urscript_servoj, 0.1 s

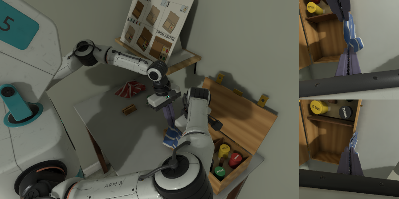R joints 120 39 -121 89 -63 67 130, 537 -187 183, 12 19 -97, -99 -1 -12, 4. L joints 110 -2 -108 64 115 -70 -29, 536 -88 183, 12 -19 -98, -99 0 -12, 3. Torso joints 322. Base. Camera 143 -538 818, 41 65 -64, 82 -58 -5
servoj([2.0889, 0.6775, -2.1180, 1.5611, -1.0950, 1.1700, 2.2663]) # right
rq_move(248) # right
servoj([1.9147, -0.0316, -1.8922, 1.1149, 2.0143, -1.2197, -0.5143]) # left
rq_move(249) # left
set_torso([0.322])
set_base([0.000, 0.000, 0.0000])

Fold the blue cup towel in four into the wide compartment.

servoj([2.0689, 0.6633, -2.1192, 1.5261, -1.1310, 1.1206, 2.2559]) # right
rq_move(255) # right
servoj([1.9144, -0.0492, -1.9295, 1.0749, 1.9995, -1.1713, -0.5421]) # left
rq_move(255) # left
